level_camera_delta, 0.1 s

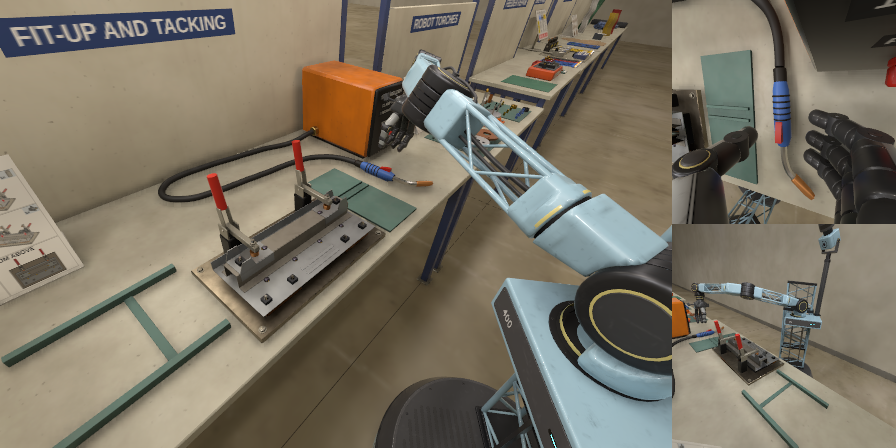R 231 501 1094, -31 94 -17, 65 33 68, 64, tips 0 -48 176, 30 40 178, 0 40 178, -30 40 178. Base. Camera 1433, 3 64 77, 100 -5 0

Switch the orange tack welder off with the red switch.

R512499520492521528496t500502500i500501500m500501500r500501500 B500500500
